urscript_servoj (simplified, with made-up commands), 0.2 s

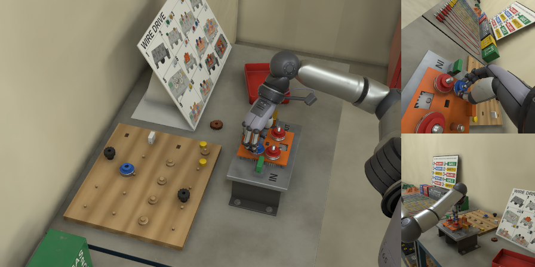R joints 120 123 81 117 -70 -85 -43, 296 -392 129, 1 2 -100, 75 66 2, 17, tips 12 25 104, 20 55 105, 5 54 105, -8 36 47. Torso joints 693. Base. Camera 553 514 1075, -9 -71 -70, -99 12 1
servoj([2.0956, 2.1434, 1.4137, 2.0388, -1.2199, -1.4749, -0.7507])
rq_move(200)
set_thumb([0.012, 0.025, 0.104])
set_index([0.020, 0.055, 0.105])
set_middle([0.005, 0.054, 0.105])
set_ring([-0.008, 0.036, 0.047])
set_torso([0.693])
set_base([0.000, 0.000, 0.0000])

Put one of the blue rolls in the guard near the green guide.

servoj([2.0954, 2.1425, 1.4129, 2.0384, -1.2198, -1.4742, -0.7508])
rq_move(183)
set_thumb([0.012, 0.022, 0.104])
set_index([0.020, 0.059, 0.105])
set_middle([0.005, 0.058, 0.105])
set_base([0.000, 0.000, -0.0003])
